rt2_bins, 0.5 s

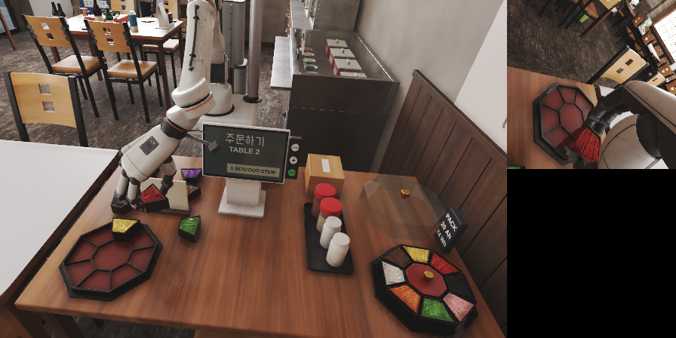R 699 -55 170, -17 -17 -97, 74 -68 -1, 51, tips 21 29 176, 34 101 178, 9 101 178, -15 60 79, -31 59 72. Base. Camera 1275 241 719, -80 -4 -60, -8 100 5

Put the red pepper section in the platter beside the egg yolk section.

0 150 87 76 129 129 118 187 128 128 128 128 128 128 128 128 128 128 128 128 128 128 128 128 128 128
